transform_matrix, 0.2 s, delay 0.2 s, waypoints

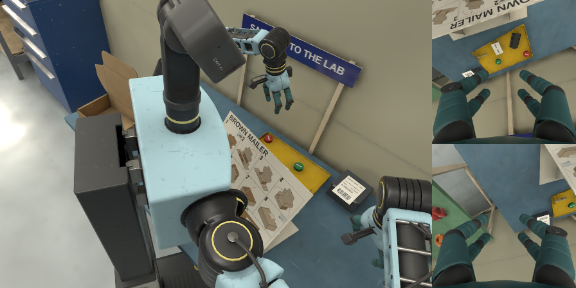R 424 -251 362, 28 0 -96, 0 100 0, 50, tips 19 -33 131, 19 33 131, -19 33 131, -19 -33 131. L 424 249 363, 27 0 -96, 0 100 0, 49, tips 19 33 131, 19 -33 131, -19 -33 131, -19 33 131. Base. Camera -22 -396 956, 24 64 -73, 96 -29 6
right matrix: -0.961 -0.005 0.277 0.424 -0.005 1.000 -0.001 -0.251 -0.277 -0.002 -0.961 0.362; gripper: 0.050; thumb: 0.019 -0.033 0.131; index: 0.019 0.033 0.131; middle: -0.019 0.033 0.131; ring: -0.019 -0.033 0.131
left matrix: -0.962 -0.003 0.274 0.424 -0.003 1.000 0.000 0.249 -0.274 -0.001 -0.962 0.363; gripper: 0.049; thumb: 0.019 0.033 0.131; index: 0.019 -0.033 0.131; middle: -0.019 -0.033 0.131; ring: -0.019 0.033 0.131
base: 0.000 0.000 0.000

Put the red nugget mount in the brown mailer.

right matrix: -0.961 -0.004 0.278 0.424 -0.005 1.000 -0.002 -0.250 -0.278 -0.004 -0.961 0.363; thumb: 0.019 -0.033 0.132
left matrix: -0.961 -0.006 0.276 0.423 -0.007 1.000 -0.003 0.250 -0.276 -0.004 -0.961 0.363; thumb: 0.019 0.032 0.131; ring: -0.019 0.032 0.131
base: 0.036 -0.036 -0.034
